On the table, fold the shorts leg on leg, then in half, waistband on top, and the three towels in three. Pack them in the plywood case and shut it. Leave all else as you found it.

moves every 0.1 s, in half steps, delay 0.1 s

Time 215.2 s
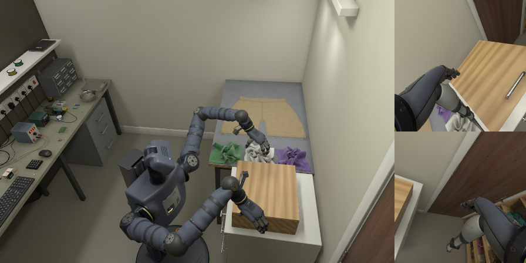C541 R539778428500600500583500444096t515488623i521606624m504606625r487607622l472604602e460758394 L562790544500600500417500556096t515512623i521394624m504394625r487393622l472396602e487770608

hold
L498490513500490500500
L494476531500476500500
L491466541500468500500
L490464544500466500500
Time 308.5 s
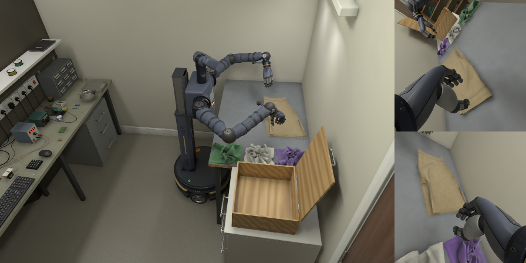C541 R611822638500600500577500564023t515528624i521565626m504566625r487567622l472568609e528795583 L623829771520598496519500598047t515484624i521423625m504422625r487422622l473420609e554800830

R504500507500498500500 L502500492500502500500 B501500509
R503500505 L502498487500502500500 B501500510
R503500505 L505500484500504500500 B501500511
R503500505 L506500481500504500500 B501500512
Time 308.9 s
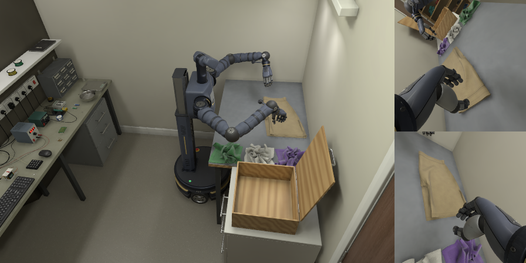C541 R615822643500600500575500566023t515528624i521565626m504566625r487567622l472568609e533795585 L622829772520598496518500598047t515484624i521423625m504422625r487422622l473420609e553800831

R501500506500498500500 L506500478500504500500 B501500514
R501500506 L505500477500504500500 B501500515
R502500508 L506500474500506500500 B502500517
R503500505 L507500471500506500500 B502500517
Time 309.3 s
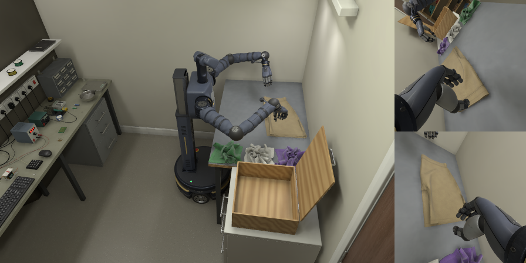C541 R619822651500600500571500571023t515528624i521565626m504566625r487567622l472568609e541795589 L621829774520598497517500598047t515484624i521423625m504422625r487422622l473420609e551801832

R503500505500498500500 L511500469500506500500 B502500518
R502500504 L511500466500506500500 B502500519
R500498504 L510498465499506498500 B502500521
R502500504 L510500465499508498500 B502500521
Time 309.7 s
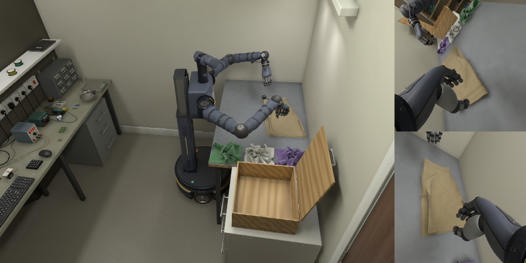C541 R623822659500600500566500575023t515528624i521565626m504566625r487567622l472568609e548795592 L621829774520598497516500599047t515484624i521423625m504422625r487422622l473420609e551801832

R503500505 L511500462500508500500 B503500522
R502500504 L512500459500508500500 B503500523
R502500504500498500500 L513500457500508500500 B502500523
L513500457500510500500 B502500523
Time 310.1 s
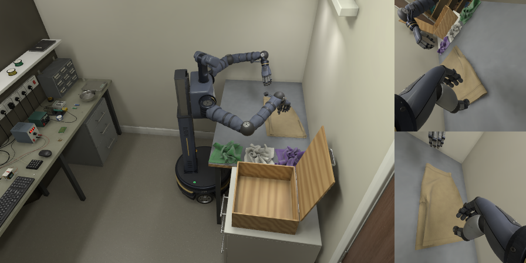C541 R628822670500600500561500579023t515528624i521565626m504566625r487567622l472568609e557795597 L621830776521598497516500599047t515484624i521423625m504422625r487422622l473420609e550802832

L512498455500510500500 B503500524
R499500503 L515498456500508500500 B503500525
L516500455500508500500e528492476 B503500525
L514500454500510500500 B502500525
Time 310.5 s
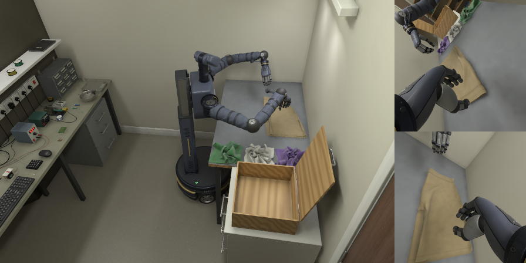C541 R632822683500600500554500584023t515528624i521565626m504566625r487567622l472568609e569796605 L620829776520598497515500599047t515484624i521423625m504422625r487422622l473420609e549802831

L514498454500510500500 B502500525
L514498451500510500500 B503500525
L514500451499510498500 B503500524
L517502452499510498500 B503500524
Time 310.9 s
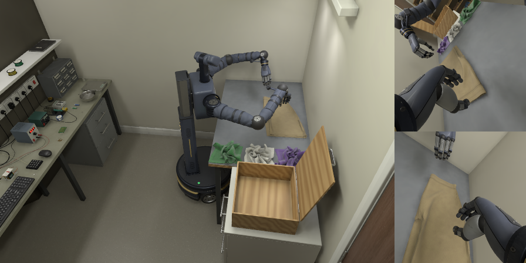C541 R634822693500600500548500588023t515528624i521565626m504566625r487567622l472568609e576796611 L620829776520598497515500599047t515484624i521423625m504422625r487422622l473420609e548801830

L515500453500510500500 B502500524
L514498454500510500500 B502500524
L514498454500508500500 B502500523
R499500498 L515500453500508500500 B503500523
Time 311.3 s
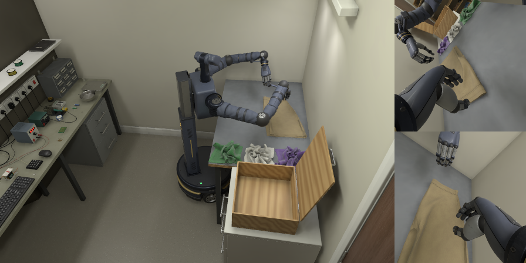C541 R636822705500600500541500591023t515528624i521565626m504566625r487567622l472568609e586796620 L620829776520598497515500599047t515484624i521423625m504422625r487422622l473420609e547801828

R501500497 L516500455500510500500 B503500522
R500500496 L515500456500510500500e525494471 B502500521
R500500496 L513500457500508500500e522488474 B502500520
R497498495500502500500 L512500459499508498500e521496475 B502500520
